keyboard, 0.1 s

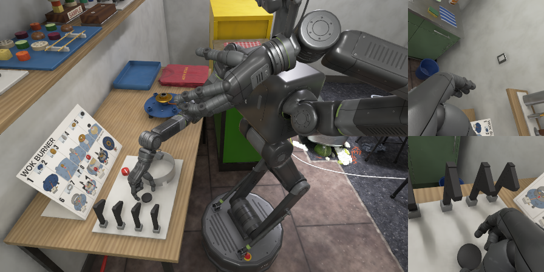R -249 849 576, 23 94 -27, -77 0 -64, 35, tips 15 12 124, 15 81 125, 6 44 74, -10 40 66, -21 39 59. L -24 218 402, -92 16 37, 29 -37 88, 96, tips 15 12 123, 21 -106 124, 4 -106 125, -13 -107 122, -28 -104 102. Base. Camera 901, -1 68 74, 100 1 0

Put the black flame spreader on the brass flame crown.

R> f7 x6 thumb 0 7 0 index 1 -7 0 middle 0 -1 -1
